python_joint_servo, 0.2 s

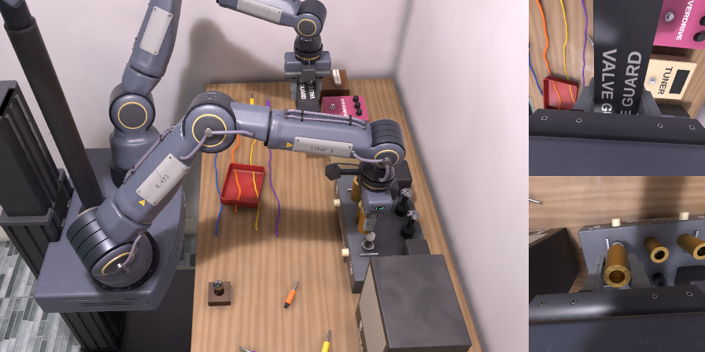R joints -35 57 -55 55 23 83 -6, 604 -140 176, 0 0 -100, -1 100 0, 31. L joints 13 27 23 82 -31 78 -74, 504 254 192, 0 0 -100, 100 1 0, 49. Torso joints 509. Base. Camera 375 -789 1050, 1 66 -75, 100 -3 -1
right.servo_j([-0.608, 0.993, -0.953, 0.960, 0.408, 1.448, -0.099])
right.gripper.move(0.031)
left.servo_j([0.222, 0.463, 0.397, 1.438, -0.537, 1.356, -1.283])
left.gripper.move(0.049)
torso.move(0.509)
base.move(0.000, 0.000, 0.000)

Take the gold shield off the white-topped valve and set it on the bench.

right.servo_j([-0.729, 0.923, -1.005, 1.199, 0.401, 1.335, -0.131])
right.gripper.move(0.000)
left.servo_j([0.222, 0.463, 0.397, 1.439, -0.538, 1.354, -1.283])
left.gripper.move(0.039)
